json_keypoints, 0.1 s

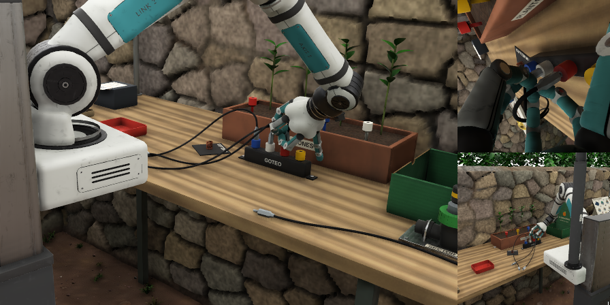R 642 1 95, 12 79 -61, -93 -13 -35, 1, tips 0 -7 135, 113 -37 129, 7 10 135, -4 5 136, -22 -7 151. Base. Camera -331 -832 476, 65 69 -33, 73 -68 4
{"arm": {"points": [627.2, -93.0, 167.7, 651.8, 2.5, 98.6, 632.4, -0.1, 91.2], "thumb": [0.0, -7.0, 135.0], "index": [113.2, -36.8, 128.9], "middle": [6.9, 10.0, 134.5], "ring": [-4.2, 4.5, 136.4], "little": [-22.2, -7.0, 151.4]}, "base": [0.0, 0.0, 0.000]}

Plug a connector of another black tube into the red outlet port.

{"arm": {"points": [629.5, -97.2, 162.4, 653.7, -2.4, 92.2, 635.1, -5.0, 85.2], "thumb": [0.0, -4.3, 132.9], "index": [112.4, -36.6, 128.7], "middle": [5.4, 7.0, 133.2], "ring": [-2.3, 3.4, 134.4], "little": [-0.7, -0.2, 141.5]}}
